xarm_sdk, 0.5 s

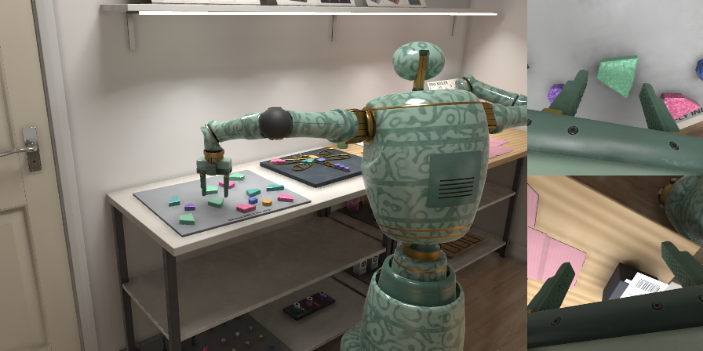R 399 -401 152, 0 0 -100, -87 49 0, 110. L 236 669 55, 0 0 -100, -41 -91 0, 66. Base. Camera -1272 909 638, 91 -25 -32, -26 -97 0
right.set_servo_cartesian([398.9, -401.0, 152.3, -179.9, 0.2, -119.4])
right.set_gripper_position(850)
left.set_servo_cartesian([235.7, 669.2, 54.6, -179.9, 0.0, -24.2])
left.set_gripper_position(508)
base.move(0.0, 0.0, 0.0)

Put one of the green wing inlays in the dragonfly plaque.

left.set_servo_cartesian([236.3, 667.9, 37.4, -180.0, 0.0, -24.7])
base.move(0.0, 0.1, 0.0)
